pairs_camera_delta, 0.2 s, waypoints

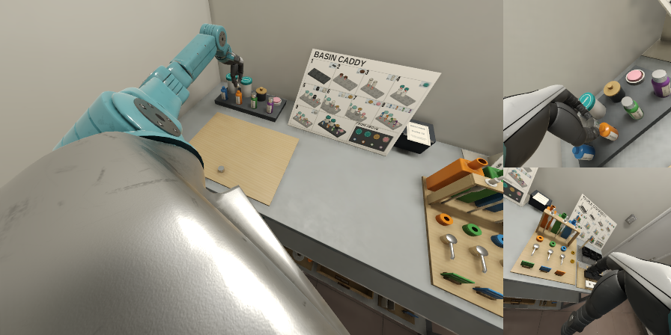R 546 299 130, 1 57 82, 83 -47 32, 96, tips 15 -12 123, 21 106 124, 4 106 125. L -64 -385 757, 0 57 82, -44 74 -51, 9, tips 15 -31 124, 16 -64 125, 6 -45 63. Base. Camera 537, 0 -57 -82

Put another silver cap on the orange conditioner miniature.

R: position x=+0 y=+0 z=+0 | L: position x=+2 y=+3 z=+15 rotation rx=+0.6 ry=-0.4 rz=+0.1 grip=-9 thumb thumb_x=+1 thumb_y=-6 thumb_z=-2 index index_x=+0 index_y=+6 index_z=-2 middle middle_x=+0 middle_y=+0 middle_z=+0 | base forward=+0 left=+0 turn_left=+0.0
